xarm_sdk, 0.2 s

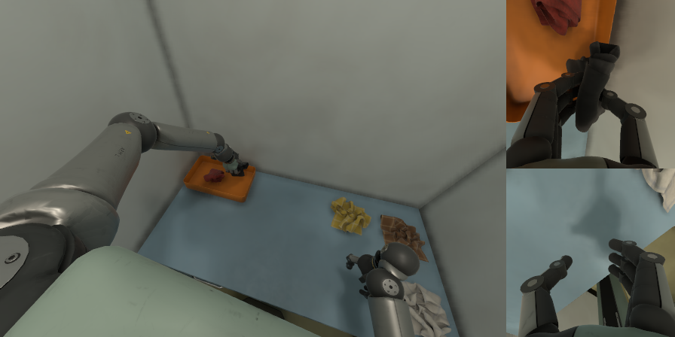R 381 -270 936, 2 0 -100, -65 -76 -1, 57, tips 0 -38 145, 23 36 147, 0 36 147, -23 36 147. L 714 339 937, 49 4 -87, 87 7 50, 14, tips 0 15 144, 23 -14 146, 0 -17 147, -23 -13 146. Base. Head 20 49. Camera 128 28 1665, 62 23 -75, 34 -94 0
right.set_servo_cartesian([381.5, -270.0, 935.6, -179.4, -0.8, -40.2])
right.set_gripper_position(381)
right.move_thumb(0.0, -38.2, 144.9)
right.move_index(23.0, 35.5, 146.7)
right.move_middle(0.0, 36.1, 146.6)
right.move_ring(-23.0, 36.0, 146.7)
left.set_servo_cartesian([713.5, 339.1, 936.8, 150.3, -0.1, 94.5])
left.set_gripper_position(96)
left.move_thumb(0.0, 15.0, 143.8)
left.move_index(23.0, -13.7, 145.9)
left.move_middle(0.0, -16.9, 146.7)
left.move_ring(-23.0, -12.7, 145.7)
base.move(0.0, 0.0, 0.0)
head.move(20.1, 48.8)

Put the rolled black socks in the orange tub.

right.set_servo_cartesian([381.5, -269.8, 935.6, -179.4, -0.8, -40.2])
right.set_gripper_position(385)
right.move_thumb(0.0, -37.9, 144.9)
right.move_index(23.0, 36.3, 146.8)
right.move_middle(0.0, 36.4, 146.7)
right.move_ring(-23.0, 36.4, 146.8)
left.set_servo_cartesian([716.2, 338.9, 931.7, 148.8, 0.0, 94.0])
left.set_gripper_position(1)
left.move_thumb(0.0, 6.2, 140.2)
left.move_index(23.0, -9.0, 144.2)
left.move_middle(0.0, -9.6, 144.4)
left.move_ring(-23.0, -9.8, 144.7)
head.move(19.9, 48.8)
